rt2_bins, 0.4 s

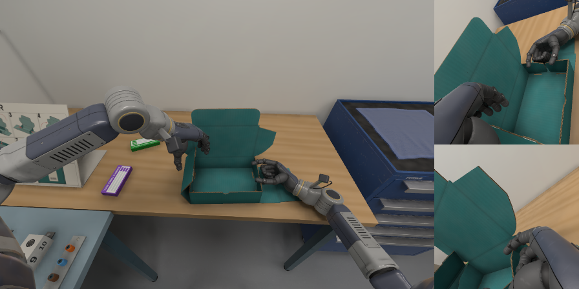R 498 -145 63, -3 100 -6, 100 3 6, 37, tips 28 13 125, 20 87 126, 7 44 72, -10 41 64, -21 39 58. L 458 68 194, -1 -1 -100, -68 73 0, 79, tips 15 0 124, 21 -93 126, 4 -94 125, -12 -94 122, -27 -94 108. Base. Camera 112 0 587, 71 0 -70, -1 -100 0

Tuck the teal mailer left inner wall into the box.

0 128 128 128 128 128 128 133 128 128 128 128 128 128 128 128 129 128 128 128 128 128 128 136 161 126 102 103 84 47 128 128 128 128 128 128 128 128 128 128 128 128 128 128 128 128 128 128
